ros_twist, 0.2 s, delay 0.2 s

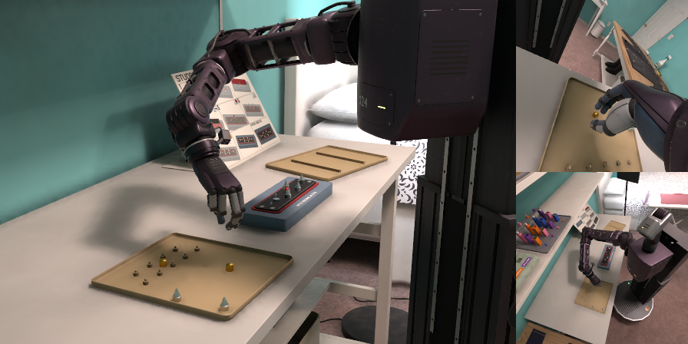R 334 -135 80, 0 0 -100, -35 94 0, 18, tips 12 24 105, 20 55 105, 6 55 105, -9 34 56, -18 33 49. Base. Camera 625 892 475, -31 -91 -27, -95 32 0

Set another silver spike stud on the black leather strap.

twist: {linear: {x: 0.165, y: 0.172, z: -0.002}, angular: {x: 0.02, y: -0.03, z: 0.43}}
gripper: {position: 0.020}
thumb: {thumb_x: 0.000, thumb_y: 0.000, thumb_z: 0.000}
index: {index_x: 0.000, index_y: 0.000, index_z: 0.000}
middle: {middle_x: 0.000, middle_y: 0.005, middle_z: 0.000}
ring: {ring_x: 0.000, ring_y: 0.000, ring_z: 0.000}
little: {little_x: 0.000, little_y: 0.000, little_z: 0.000}
cmd_vel: {linear: {x: 0.000, y: 0.000}, angular: {z: 0.00}}
